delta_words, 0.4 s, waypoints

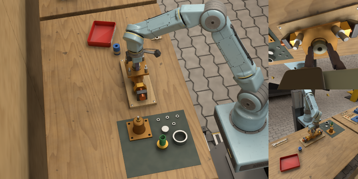R -52 1357 1259, 1 100 0, -18 0 98, 33. Base. Camera 1480, -4 77 64, 100 5 0

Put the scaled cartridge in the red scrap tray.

R up 15 close 33 B500500500
